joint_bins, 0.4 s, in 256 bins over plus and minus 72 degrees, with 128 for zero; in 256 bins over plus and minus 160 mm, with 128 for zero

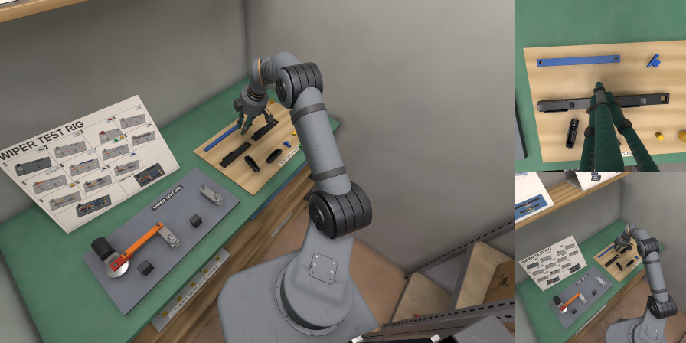R joints 43 -42 52 67 1 55 -94, 718 -56 73, 26 19 -95, 92 -36 17, 21. Torso joints 745. Camera 10 142 731, 57 -21 -79, -35 -94 0

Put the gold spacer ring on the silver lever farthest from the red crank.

135 107 113 150 134 125 112 1 128
